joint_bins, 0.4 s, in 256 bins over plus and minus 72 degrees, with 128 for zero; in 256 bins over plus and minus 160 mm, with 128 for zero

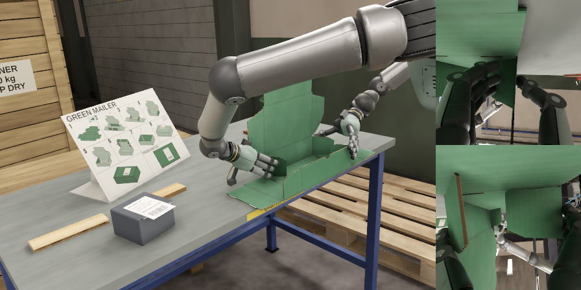R joints 74 53 -115 92 -10 38 -42, 499 -112 57, -2 88 -47, -100 -1 1, 126, tips 0 -94 132, 23 83 141, 0 85 140, -23 83 141. L joints 76 40 -115 70 -17 49 -48, 575 122 41, -8 -84 -53, 99 -11 4, 22, tips 0 20 144, 23 -21 146, 0 -19 146, -23 -26 147. Torso joints 762. Base. Camera -277 969 541, 75 -58 -33, -63 -77 -8

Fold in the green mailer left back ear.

128 128 128 128 128 128 128 254 128 128 128 128 129 128 128 129 127 128 128 128 127 129 130 131 129 124 130 38 128 128 128 128 128 128 128 128 128 128 128 128 128 128 128 128
